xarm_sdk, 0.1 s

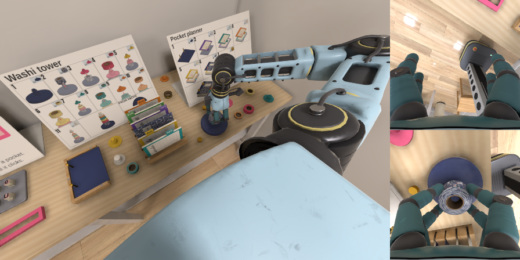R 331 -345 63, 0 -1 -100, -93 37 0, 33, tips 19 -24 130, 19 25 131, -19 25 130, -19 -25 131. L 267 432 248, -1 0 -100, 34 -94 -1, 112, tips 19 66 131, 19 -66 131, -19 -66 131, -19 66 131. Base. Head -40 59. Camera 104 -44 557, 40 -33 -85, -64 -77 0
right.set_servo_cartesian([330.8, -345.3, 62.8, -179.9, -0.3, -111.9])
right.set_gripper_position(251)
right.move_thumb(19.0, -24.4, 130.2)
right.move_index(18.6, 24.7, 130.5)
right.move_middle(-18.6, 24.7, 130.3)
right.move_ring(-18.6, -25.0, 130.5)
left.set_servo_cartesian([267.1, 432.4, 248.4, -179.6, 0.2, 20.0])
left.set_gripper_position(850)
left.move_thumb(18.6, 66.1, 131.0)
left.move_index(18.6, -66.1, 131.0)
left.move_middle(-18.6, -66.1, 131.0)
left.move_ring(-18.6, 66.1, 131.0)
base.move(0.0, 0.0, 0.0)
head.move(-40.0, 58.7)

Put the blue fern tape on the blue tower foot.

right.set_servo_cartesian([330.6, -345.7, 54.4, -179.9, -0.3, -112.0])
right.set_gripper_position(136)
right.move_thumb(18.2, -15.9, 128.2)
right.move_index(18.6, 10.8, 126.5)
right.move_middle(-18.6, 10.8, 126.4)
right.move_ring(-18.6, -10.9, 126.6)
left.set_servo_cartesian([267.0, 432.5, 248.3, -179.6, 0.2, 20.0])
base.move(-0.1, -0.2, 0.0)
